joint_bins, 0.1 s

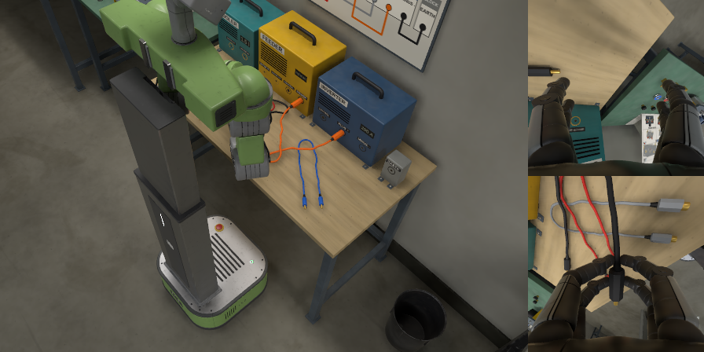R joints -59 -14 55 72 141 116 -20, 328 207 960, 17 27 -95, -74 -60 -30, 5, tips 19 -8 146, 18 13 146, -18 17 146, -18 -16 145. L joints 55 -40 79 66 152 93 33, 340 565 968, 27 38 -88, -47 85 23, 126, tips 18 74 147, 18 -74 147, -18 -74 147, -18 74 147. Torso joints 793. Base. Camera -495 -897 2337, 40 43 -81, 75 -66 1

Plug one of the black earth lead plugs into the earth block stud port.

128 128 128 128 128 128 128 0 128 128 128 128 128 128 128 128 128 128 128 128 128 136 126 122 128 128 128 255 128 127 128 128 129 128 128 129 128 128 127 128 128 128 128 128
